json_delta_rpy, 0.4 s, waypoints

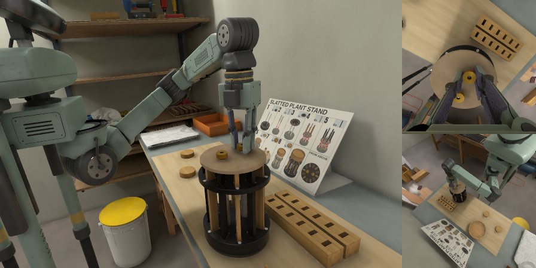R 608 -165 1070, 0 0 -100, 59 -80 0, 25. Base. Camera 382 -645 1272, 24 92 -31, 96 -28 -9

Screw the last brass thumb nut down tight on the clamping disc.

{"arm": {"position": {"x": -0.3, "y": 0.1, "z": -0.3}, "rotation": {"roll": 0.0, "pitch": 0.0, "yaw": -48.8}, "grip": 0.00}, "base": {"forward": -0.1, "left": -0.3, "turn_left": 0.0}}
